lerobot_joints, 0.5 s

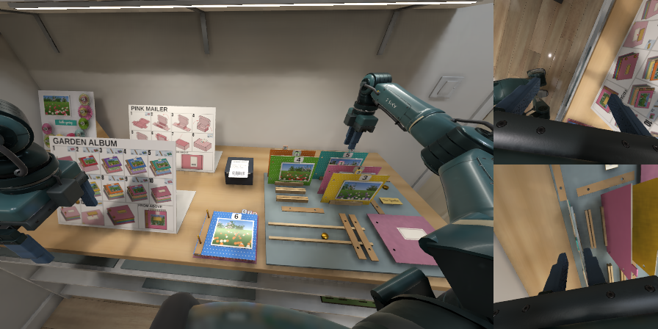R joints 86 61 -68 49 -104 103 -81, 492 -586 194, -1 0 -100, -92 40 1, 26. L joints 134 46 -127 117 -72 82 134, 401 233 222, 5 16 -99, 96 -27 0, 108. Torso joints 370. Base. Camera 111 -29 511, 75 -27 -61, -34 -94 0
{"right_j1.pos": 85.9, "right_j2.pos": 61.5, "right_j3.pos": -67.6, "right_j4.pos": 48.8, "right_j5.pos": -104.3, "right_j6.pos": 103.1, "right_j7.pos": -81.3, "right_grip.pos": 24, "left_j1.pos": 133.9, "left_j2.pos": 45.7, "left_j3.pos": -126.8, "left_j4.pos": 117.0, "left_j5.pos": -71.7, "left_j6.pos": 82.0, "left_j7.pos": 134.3, "left_grip.pos": 98, "t1.pos": 369.6, "forward.pos": 0.0, "left.pos": 0.0, "turn_left.pos": 0.0}

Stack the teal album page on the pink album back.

{"right_j1.pos": 80.2, "right_j2.pos": 62.7, "right_j3.pos": -67.7, "right_j4.pos": 50.9, "right_j5.pos": -102.3, "right_j6.pos": 97.9, "right_j7.pos": -80.2, "right_grip.pos": 24, "left_j1.pos": 133.9, "left_j2.pos": 45.7, "left_j3.pos": -126.8, "left_j4.pos": 117.1, "left_j5.pos": -71.7, "left_j6.pos": 82.0, "left_j7.pos": 134.3, "left_grip.pos": 98, "t1.pos": 369.7, "forward.pos": 0.1, "left.pos": 0.2, "turn_left.pos": 0.0}
